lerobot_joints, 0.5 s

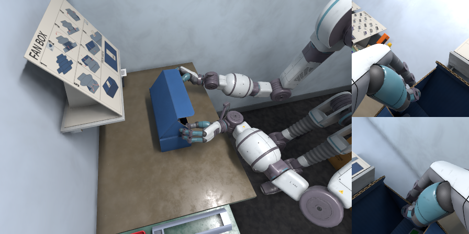R joints 25 8 9 103 -9 -10 89, 788 -338 150, 90 43 -10, 44 -85 31, 0, tips 28 51 152, 29 74 157, 6 66 151. L joints 61 25 -74 102 -53 -88 162, 761 7 153, 95 -29 -10, -31 -90 -30, 0, tips 31 -50 151, 32 -71 155, 7 -64 152. Torso joints 475. Base. Camera 840 462 846, -6 -61 -79, -99 13 -3
{"right_j1.pos": 25.1, "right_j2.pos": 8.3, "right_j3.pos": 8.7, "right_j4.pos": 103.4, "right_j5.pos": -8.7, "right_j6.pos": -10.2, "right_j7.pos": 88.6, "right_grip.pos": 0, "right_thumb_x.pos": 28.2, "right_thumb_y.pos": 51.1, "right_thumb_z.pos": 152.1, "right_index_x.pos": 29.4, "right_index_y.pos": 73.9, "right_index_z.pos": 156.7, "right_middle_x.pos": 5.7, "right_middle_y.pos": 66.3, "right_middle_z.pos": 150.7, "left_j1.pos": 60.6, "left_j2.pos": 24.6, "left_j3.pos": -73.6, "left_j4.pos": 101.8, "left_j5.pos": -53.5, "left_j6.pos": -88.3, "left_j7.pos": 162.3, "left_grip.pos": 0, "left_thumb_x.pos": 30.8, "left_thumb_y.pos": -49.8, "left_thumb_z.pos": 151.4, "left_index_x.pos": 31.9, "left_index_y.pos": -70.7, "left_index_z.pos": 154.8, "left_middle_x.pos": 6.6, "left_middle_y.pos": -64.4, "left_middle_z.pos": 151.5, "t1.pos": 474.7, "forward.pos": 0.0, "left.pos": 0.0, "turn_left.pos": 0.0}

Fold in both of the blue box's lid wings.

{"right_j1.pos": 25.0, "right_j2.pos": 9.6, "right_j3.pos": 8.0, "right_j4.pos": 103.2, "right_j5.pos": -7.9, "right_j6.pos": -9.8, "right_j7.pos": 88.9, "right_grip.pos": 8, "right_thumb_x.pos": 26.8, "right_thumb_y.pos": 43.4, "right_thumb_z.pos": 152.4, "right_index_x.pos": 29.3, "right_index_y.pos": 80.5, "right_index_z.pos": 155.8, "right_middle_x.pos": 5.8, "right_middle_y.pos": 74.4, "right_middle_z.pos": 151.4, "left_j1.pos": 60.7, "left_j2.pos": 25.5, "left_j3.pos": -74.2, "left_j4.pos": 102.2, "left_j5.pos": -53.7, "left_j6.pos": -86.8, "left_j7.pos": 162.7, "left_grip.pos": 0, "left_thumb_x.pos": 25.8, "left_thumb_y.pos": -78.8, "left_thumb_z.pos": 137.4, "left_index_x.pos": 28.9, "left_index_y.pos": -44.7, "left_index_z.pos": 143.8, "left_middle_x.pos": 6.6, "left_middle_y.pos": -60.4, "left_middle_z.pos": 149.5, "t1.pos": 474.5, "forward.pos": -0.1, "left.pos": 0.1, "turn_left.pos": 0.0}
